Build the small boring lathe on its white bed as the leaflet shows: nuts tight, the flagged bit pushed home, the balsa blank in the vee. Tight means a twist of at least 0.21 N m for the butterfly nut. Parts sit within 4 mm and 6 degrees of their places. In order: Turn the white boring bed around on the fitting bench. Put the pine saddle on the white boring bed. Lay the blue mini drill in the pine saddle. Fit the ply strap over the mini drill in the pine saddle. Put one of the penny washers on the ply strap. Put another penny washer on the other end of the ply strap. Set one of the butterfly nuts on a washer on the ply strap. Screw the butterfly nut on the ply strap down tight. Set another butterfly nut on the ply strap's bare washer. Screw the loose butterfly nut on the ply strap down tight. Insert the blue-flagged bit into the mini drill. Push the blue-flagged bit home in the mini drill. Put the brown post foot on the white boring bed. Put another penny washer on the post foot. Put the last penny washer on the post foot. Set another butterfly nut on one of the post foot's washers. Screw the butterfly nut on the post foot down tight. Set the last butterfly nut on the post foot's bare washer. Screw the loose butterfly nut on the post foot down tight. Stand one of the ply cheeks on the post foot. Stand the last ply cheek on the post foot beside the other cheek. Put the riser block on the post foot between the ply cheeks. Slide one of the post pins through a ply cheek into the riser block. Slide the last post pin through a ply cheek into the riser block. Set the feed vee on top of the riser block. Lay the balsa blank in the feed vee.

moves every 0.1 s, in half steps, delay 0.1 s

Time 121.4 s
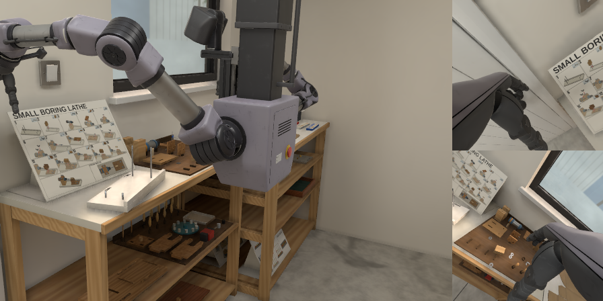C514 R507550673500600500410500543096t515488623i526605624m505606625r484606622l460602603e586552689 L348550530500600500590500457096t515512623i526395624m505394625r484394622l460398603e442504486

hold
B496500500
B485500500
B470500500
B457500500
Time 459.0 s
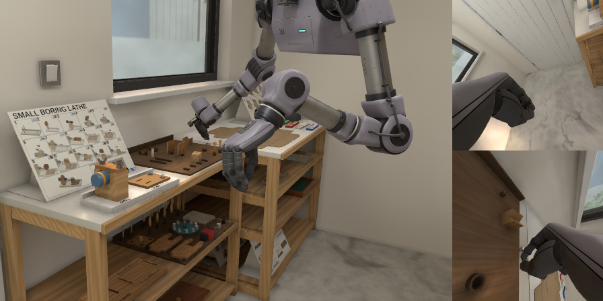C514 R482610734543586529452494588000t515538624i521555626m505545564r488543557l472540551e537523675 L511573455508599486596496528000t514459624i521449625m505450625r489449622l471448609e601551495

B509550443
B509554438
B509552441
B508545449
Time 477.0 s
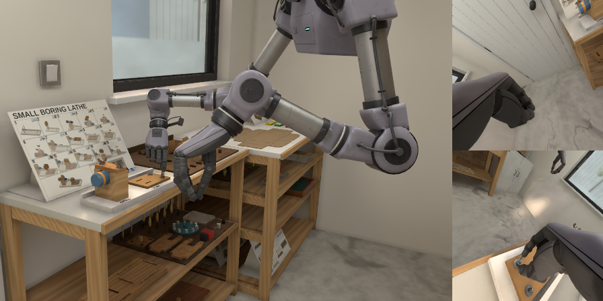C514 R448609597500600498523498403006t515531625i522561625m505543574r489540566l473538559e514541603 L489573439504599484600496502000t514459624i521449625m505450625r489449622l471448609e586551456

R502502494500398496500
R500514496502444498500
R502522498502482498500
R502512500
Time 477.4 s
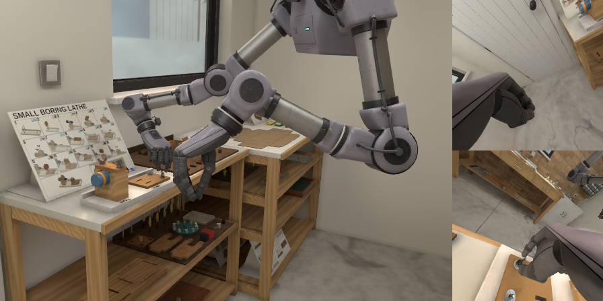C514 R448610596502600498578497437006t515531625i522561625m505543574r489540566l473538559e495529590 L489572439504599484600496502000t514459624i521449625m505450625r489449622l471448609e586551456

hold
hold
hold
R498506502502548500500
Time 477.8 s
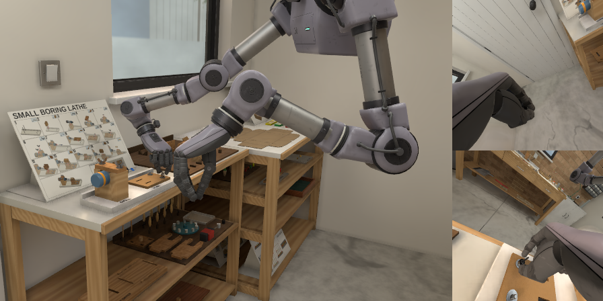C514 R449612596503600499579497438006t515531625i522561625m505543574r489540566l473538559e492527589 L489573439504599484600496502000t514459624i521449625m505450625r489449622l471448609e586551455

R498512502502598500500
R503510508500618500500
R500502504498622502500
R502500502498622502500
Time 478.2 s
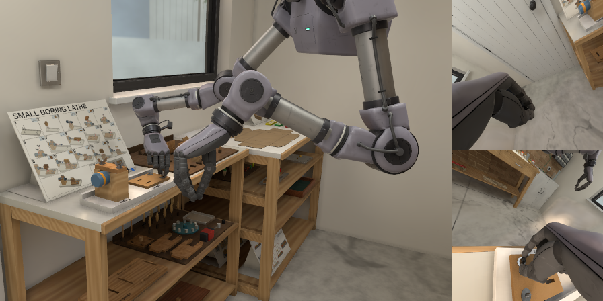C514 R448613597502600499536499407006t514531625i522562626m505543574r489540566l473538559e506537598 L489573439504599484600496502000t514459624i521449625m505450625r489449622l471448609e586551455

R502500502498622502500
R502500502498624502500
R502500502498622504500
R502500502498624504500t501501499
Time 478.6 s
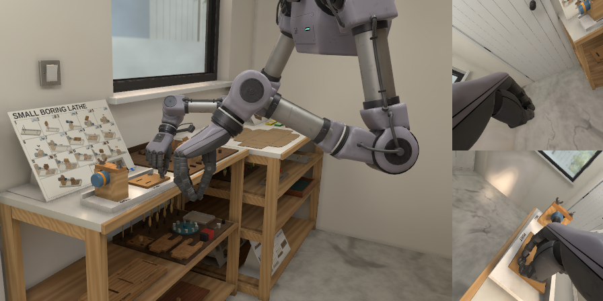C514 R448613597501600499461499408006t514531625i522562626m505543574r489540566l473538559e534548608 L489573439504599484600496502000t514459624i521449625m505450625r489449622l471448609e586551455

R502498502500622504500
R502498500500620504500
R502498500502618504500
R502498500502616502500t500499500
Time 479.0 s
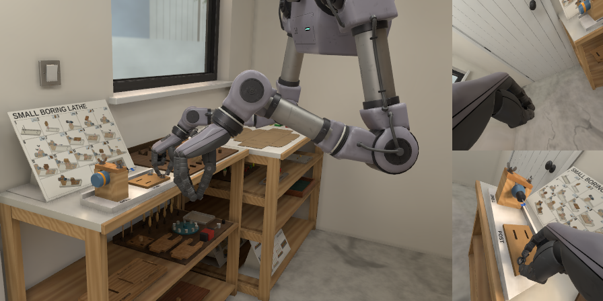C514 R449613597499600498402499481006t515532624i522561625m505543574r489540566l473538559e552553596 L489573439504599484600496502000t514459624i521449625m505450625r489449622l471448609e586551455

R502500498502616502500t500503500i499495499m500500499r500500499l500500499
R500500498504616500500t500508498i499491497m500500497r500500497l500500497
R500498498504616500500t500499500i500501500m500500501r500500501l500500501
R500492500504544502500t500497501r500500501l500500501
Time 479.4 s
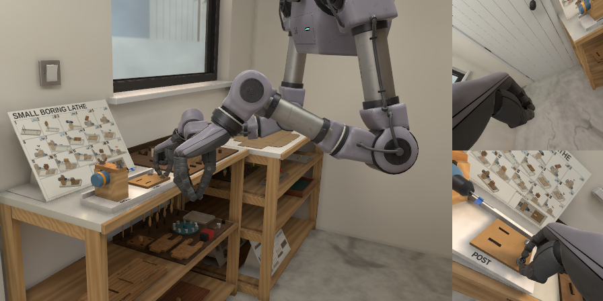C514 R450614597498600499420499560002t515534624i522559625m505543573r489540565l473538558e551555577 L489572439504599484600496502000t514459624i521449625m505450625r489449622l471448609e586551456

R500486502502452502500t501496501i500503501m500500502r500500502
R500484506502396500500
R496480504500382500500t501500500
R494482502500378500500t500501500
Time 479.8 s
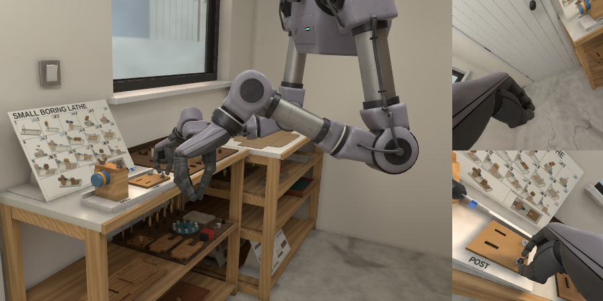C514 R450612597498600501413498549007t515531624i522562626m505543574r489540566l473537559e553555579 L489573439504599484600496502000t514459624i521449625m505450625r489449622l471448609e586551455

R496484500498378502500i500499500
R496490498498378500500
R496494498498378500500
R494496498496378500500
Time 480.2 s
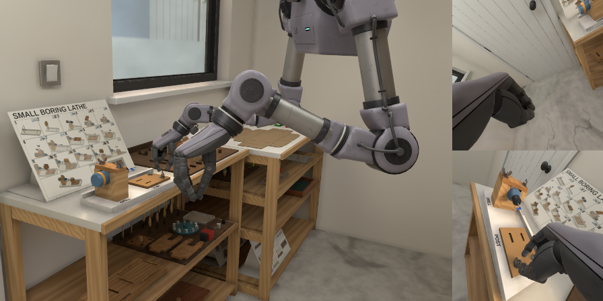C514 R449609598498600500406499465006t515532624i522561626m505543574r489540566l473537559e552552600 L489573439504599484600496502000t514459624i521449625m505450625r489449622l471448609e586551455

R496496498496380498500
R496496498496378498500
R496496496496376498500
R498498496498376498500
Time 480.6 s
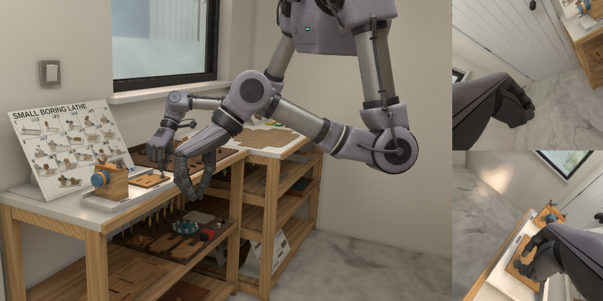C514 R448609597499600499466499406006t515532624i522561626m505543574r489540566l473537559e532546609 L489573439504599484600496502000t514459624i521449625m505450625r489449622l471448609e586551455

R498496494498378498500
R502496494500380498500
R502496494500382498500
R502508494502416496500
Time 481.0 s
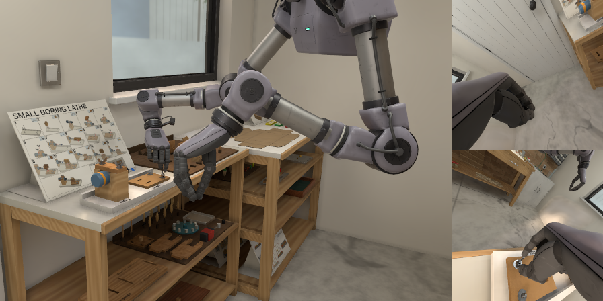C514 R448609597500600498550498414006t515532624i522561626m505543574r489540566l473537559e505537598 L489573439504599484600496502000t514459624i521449625m505450625r489449622l471448609e586551456

R500520496
R502524502502530498500
R498516504502584500500
R503510508502614500500
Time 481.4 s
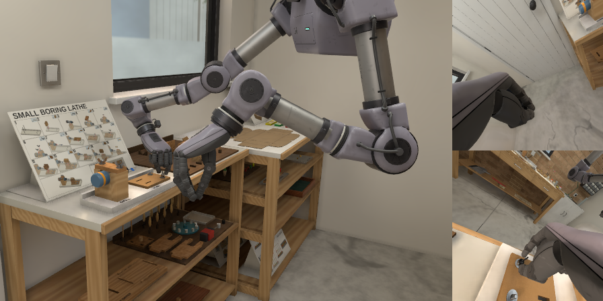C514 R448612596502600498572497431006t515532624i522561626m505543574r489540566l473537559e494529591 L488572439504599484600496502000t514459624i521449625m505450625r489449622l471448609e586551455

R500504504500622500500
R502500502498620500500
R502500502496620502500i500499499
R502500500498622502500
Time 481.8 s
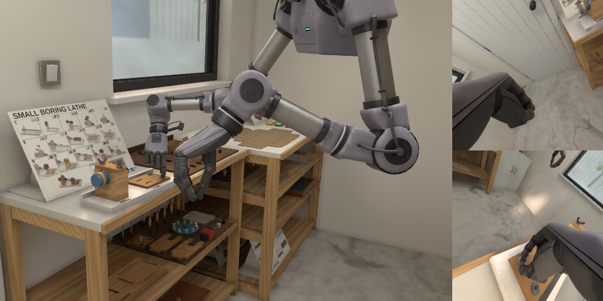C514 R448614597501600499497499400006t515531624i522562626m505543574r489540566l473537559e519543605 L489573439504599484600496502000t514459624i521449625m505450625r489449622l471448609e586551455

R502498500498622502500
R502498500498622504500
R504498500500622504500
R502498500500620504500
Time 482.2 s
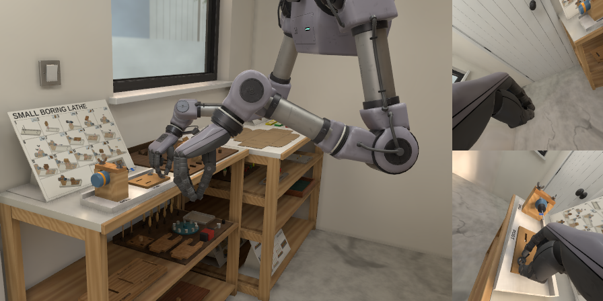C514 R449614597500600498421499438006t515531624i522562625m505543574r489540566l473537559e545550606 L489573439504599484600496502000t514459624i521449625m505450625r489449622l471448609e586551455

R502498500502620502500i500499500
R502498500502616502500
R500498498502616502500
R502498498504616502500
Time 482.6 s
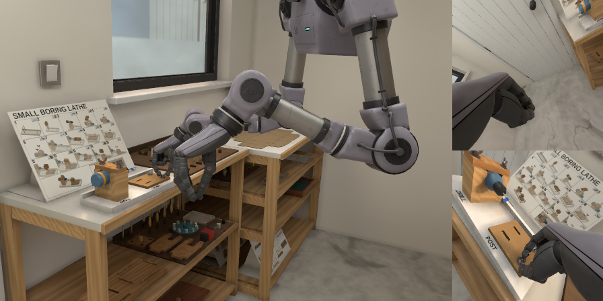C514 R449614597498600499402499519006t515531624i522561625m505543574r489540566l473537559e554555587 L489572439504599484600496502000t514459624i521449625m505450625r489449622l471448609e586551455

R500498498504620500500
R500494500504562500500
R498486502502470500500i500500501
R502482506500404500500
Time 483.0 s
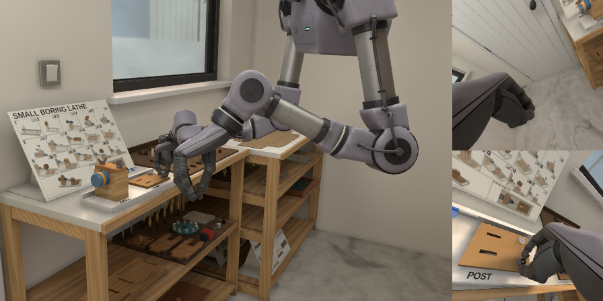C514 R449613597498600501436498577006t514531624i522561625m505543574r489540566l473537559e547554573 L488572438504599484600496502000t514459624i521449625m505450625r489449622l471448609e586551455

R500480504500382500500
R496482502500378502500
R494484500498378502500i500500499
R496490500498376500500
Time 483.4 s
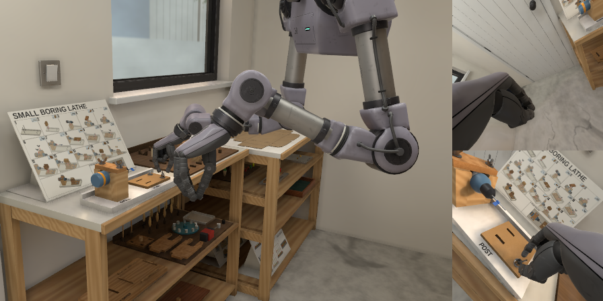C514 R449610598498600500401498513006t515531624i522561626m505543574r489540566l473537559e555555588 L489573439504599484600496502000t514459624i521449625m505450625r489449622l471448609e586551455

R496492498498376500500
R496496496496380500500i500501500
R496496498496380498500
R496496498496378498500
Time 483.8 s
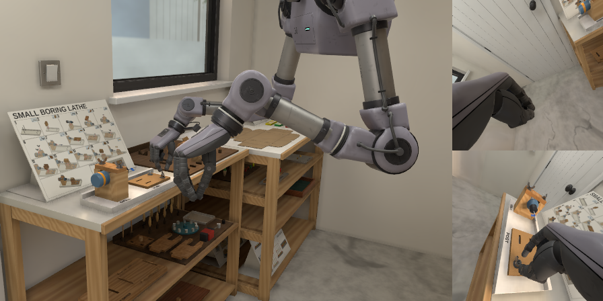C514 R449609597499600500427499432006t515531624i522561625m505543574r489540566l473537559e545550608 L489573439504599484600496502000t514459624i521449625m505450625r489449622l471448609e586551455

R496496496496376498500
R498496494498376498500
R500496494498380498500
R502496494500378498500
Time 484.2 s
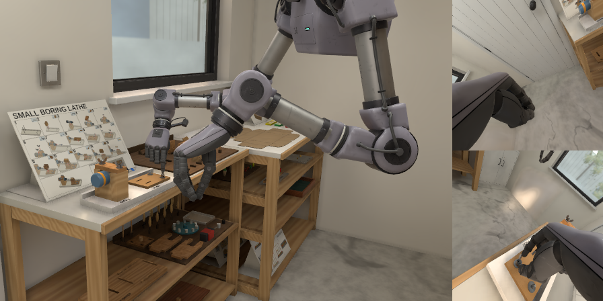C514 R448609597500600498505498400006t515532624i522561625m505543574r489540566l473537559e519543605 L489573439504599484600496502000t514459624i521449625m505450625r489449622l471448609e586551456

R502496494500376496500
R501504492500408496500
R500516494502456496500
R502520500
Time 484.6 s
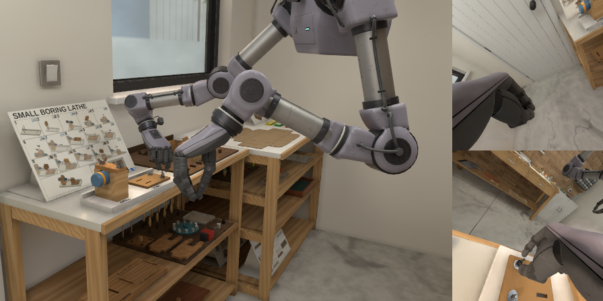C514 R448610596501600498575497434006t515532624i522561625m505543574r489540566l473537559e496531591 L489572439504599484600496502000t514459624i521449625m505450625r489449622l471448609e586551456

R500510500502498500500
hold
hold
R500500500500508498500
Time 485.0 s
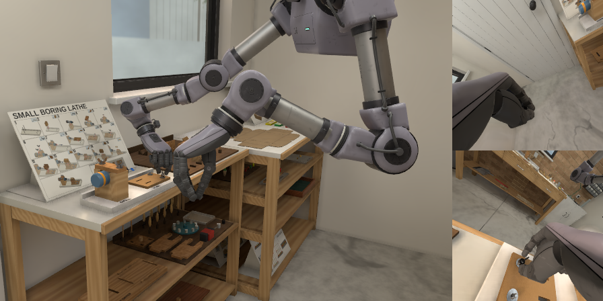C514 R448612596502600499579498438006t515532624i522562625m505543574r489540566l473537559e492527589 L489573439504599484600496502000t514459624i521449625m505450625r489449622l471448609e586551455

R500504502500548500500
R498510504500592500500
R505510508500616500500
R500502504500622500500
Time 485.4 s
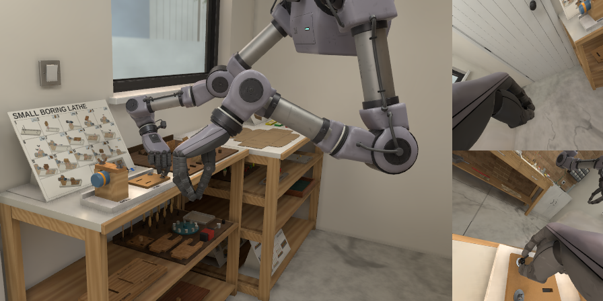C514 R448613596502600499555498416006t515531624i522562625m505543574r489540566l473537559e500533595 L489573439504599484600496502000t514459624i521449625m505450625r489449622l471448609e586551455

R502500502498622502500
R502500502498622502500i500498500
R502500502498622502500
R502500502498622502500
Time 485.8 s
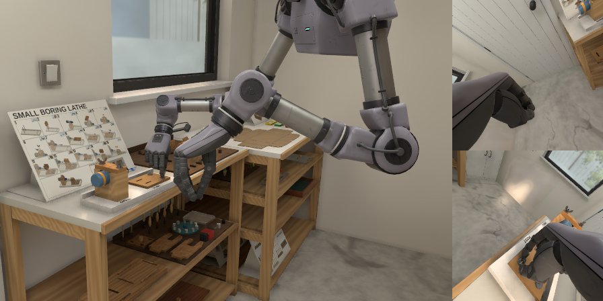C514 R448614597501600499471499404007t515531624i522562626m505543574r489540566l473537559e528546607 L489573439504599484600496502000t514459624i521449625m505450625r489449622l471448609e586551455

R502500502498620504500
R502500500500622504500t501501500
R502500500502618504500
R502498500502620502500
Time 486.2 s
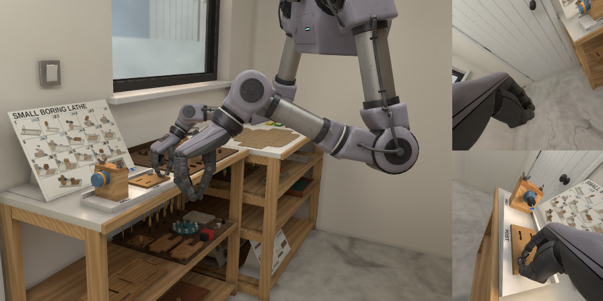C514 R449614597500600498408499460006t515531624i522562626m505543574r489540566l473537559e549552601 L489573439504599484600496502000t514459624i521449625m505450625r489449622l471448609e586551455

R504498500502618502500i500499500
R502500500504614502500
R502500498504616502500
R500498498504614500500
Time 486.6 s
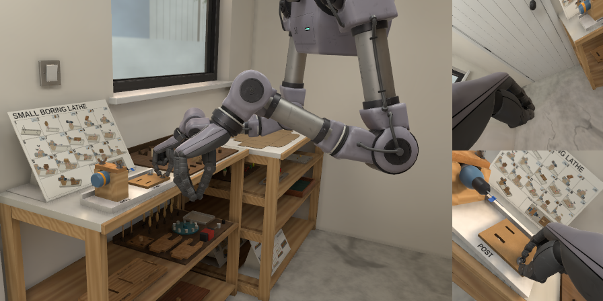C514 R450614597498600499409499542005t515532624i522561626m505543574r489540566l473537559e553555581 L489572439504599484600496502000t514459624i521449625m505450625r489449622l471448609e586551455

R500492500504542500500t499500500
R498486502504450500500
R500482506502394500500i500501500
R498480504500380502500
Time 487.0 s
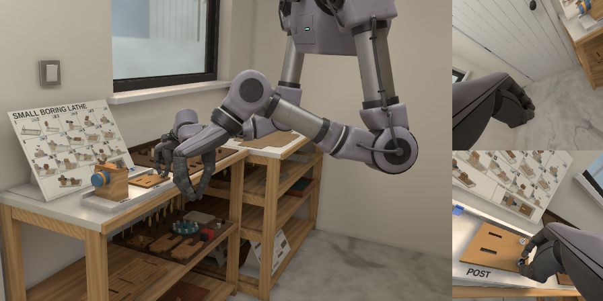C514 R450613597498600501425498566005t514531625i522560626m505543574r489540566l473537559e550555575 L489572439504599484600496502000t514459624i521449625m505450625r489449622l471448609e586551455

R494482502498380502500
R496486500498378500500t501500500
R496490498498378500500
R496494498498378500500
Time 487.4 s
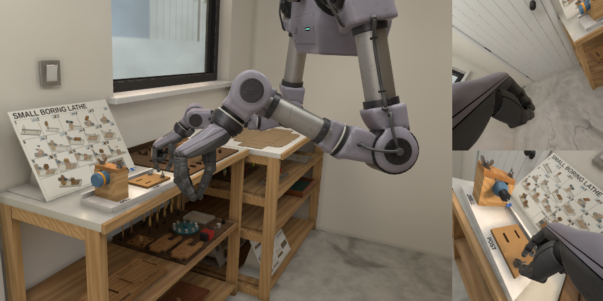C514 R449610598498600500401498486006t515532625i522561626m505543574r489540566l473537559e554554595 L489573439504599484600496502000t514459624i521449625m505450625r489449622l471448609e586551455

R496496498496378500500
R496496498496378500500
R496496498496376498500
R496496496498376498500
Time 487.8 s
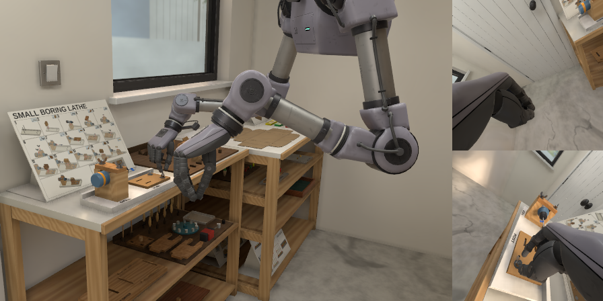C514 R449609597499600499447498415006t515532625i522561626m505543574r489540566l473537559e538548610 L489573439504599484600496502000t514459624i521449625m505450625r489449622l471448609e586551455

R496496494498378498500
R498498494498378498500
R500498494500378498500
R502496494502382496500
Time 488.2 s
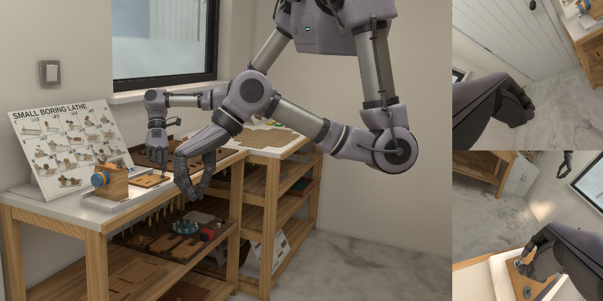C514 R448609597500600498531498405006t515532625i522561626m505543574r489540566l473537559e511540601 L489573439504599484600496502000t514459624i521449625m505450625r489449622l471448609e586551456

R502506494502418496500
R502518496
R502524502502530498500
R498518504502584500500
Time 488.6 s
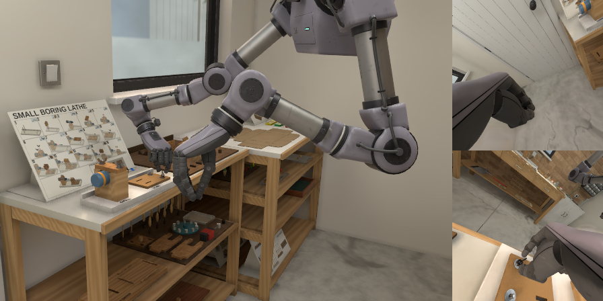C514 R448611596502600498578498437006t515532625i522561626m505543574r489540566l473537559e494528590 L489572439504599484600496502000t514459624i521449625m505450625r489449622l471448609e586551456

R501510508500614500500
R502504504498618500500
R502500502498622500500
R502500500498622502500
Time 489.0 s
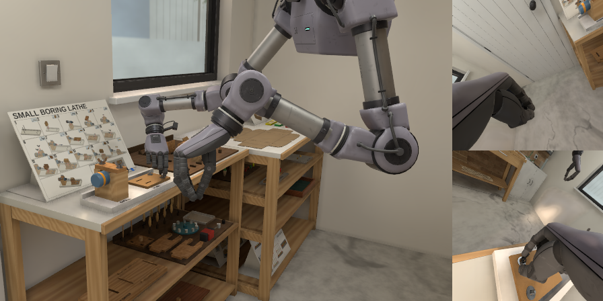C514 R448614597501600499519499402007t515531625i522562626m505543574r489540566l473537559e512540602 L489573439504599484600496502000t514459624i521449625m505450625r489449622l471448609e586551455

R502498500498622502500
R502498500498624502500i500498500
R502498500498624504500
R502500500500622504500i500498499
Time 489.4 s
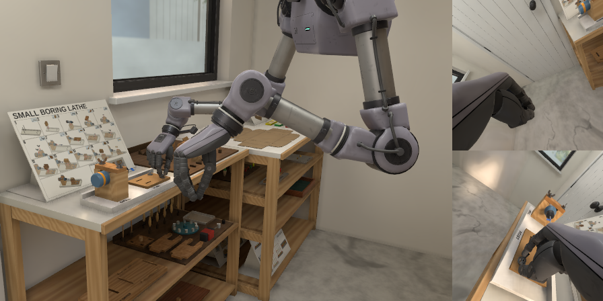C514 R449614597501600499437499423007t515531625i522562626m505543574r489540566l473537559e539549608 L489573439504599484600496502000t514459624i521449625m505450625r489449622l471448609e586551455

R502498500500620504500i500499499
R502498500500616502500
R504498500502616502500
R502498500504618502500
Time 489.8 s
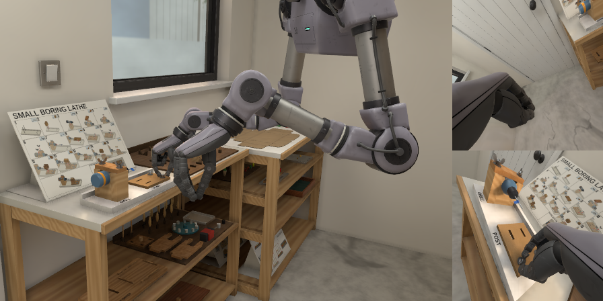C514 R449614597499600498400499497006t515531625i522561625m505543574r489540566l473537559e553554592 L489573439504599484600496502000t514459624i521449625m505450625r489449622l471448609e586551455

R502498498504618502500
R500498498504618500500i500501500
R500492500504560502500i500501500
R498486502502468502500
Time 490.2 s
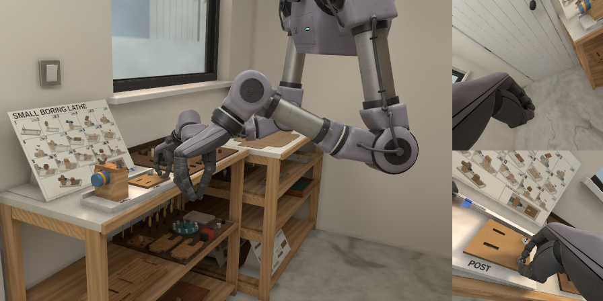C514 R450614597498600500424499565006t515531625i522561625m505543574r489540566l473537559e548554574 L489572439504599484600496502000t514459624i521449625m505450625r489449622l471448609e586551456

R502484506500404500500
R498480504500384500500
R496480500500380500500
R494484500498378500500
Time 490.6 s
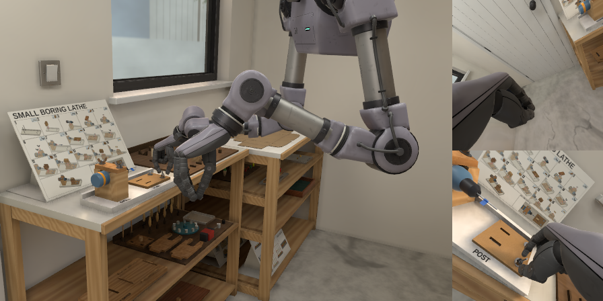C514 R450611598498600500406498533006t515531625i522561625m505543574r489540566l473537559e554555583 L489573439504599484600496502000t514459624i521449625m505450625r489449622l471448609e586551455

R496490500498378500500
R496492498496378502500
R496496496496378500500
R496496498496378500500
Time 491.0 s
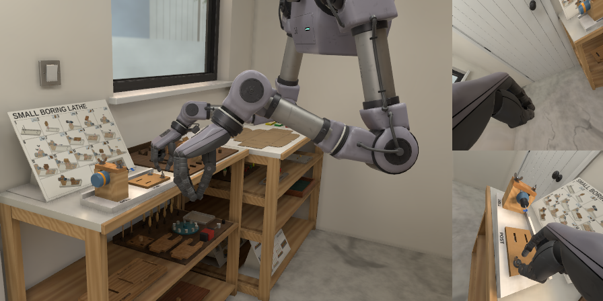C514 R449609598499600500414499449006t515531625i522561625m505543574r489540566l473537559e549551604 L489573439504599484600496502000t514459624i521449625m505450625r489449622l471448609e586551455

R496494496496378500500
R496496496496378498500
R496496494498376498500
R498496494498376498500
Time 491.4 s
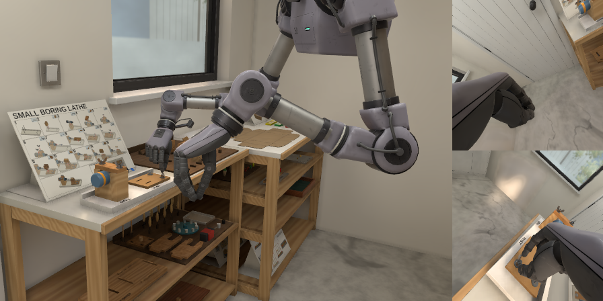C514 R448610597500600499483499402006t515531625i522561625m505543574r489540566l473537559e526545608 L489573439504599484600496502000t514459624i521449625m505450625r489449622l471448609e586551455

R502496494498380498500
R501496492500378498500
R499504492500406498500
R500518494500452496500
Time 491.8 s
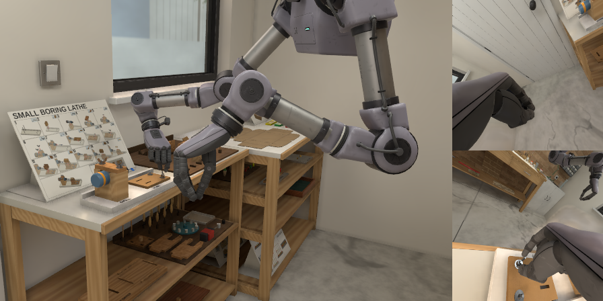C514 R448609597501600498564498423006t515531625i522562625m505543574r489540566l473537559e501534594 L489573439504599484600496502000t514459624i521449625m505450625r489449622l471448609e586551456

R502518500502488498500
R500508500
hold
hold
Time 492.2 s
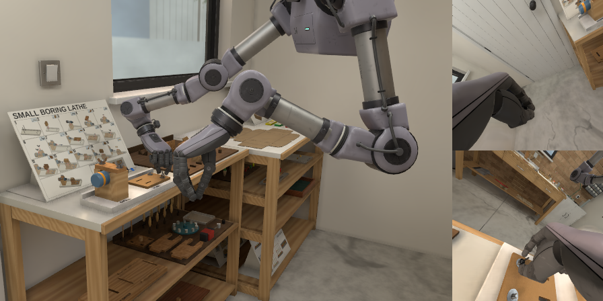C514 R449612596502600499578497438006t515531625i522562625m505543574r489540566l473537559e491526589 L489573439504599484600496502000t514459624i521449625m505450625r489449622l471448609e586551455

hold
hold
R500506500500548500500
R498510502500596500500
